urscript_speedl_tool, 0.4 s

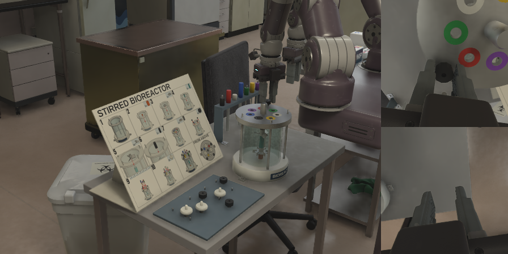R 384 549 1718, 0 100 0, 65 0 76, 30. L 261 559 1523, 0 100 0, -93 0 -36, 26. Base. Camera 782, 0 40 92, 100 0 0

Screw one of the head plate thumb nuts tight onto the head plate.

speedl(in_tool([0.001, -0.001, 0.000, 0.00, 0.00, 0.00]), a=5) # right
rq_move(173) # right
speedl(in_tool([0.000, -0.001, 0.000, 0.00, 0.01, -0.08]), a=5) # left
rq_move(164) # left
set_base([0.000, 0.000, 0.000])
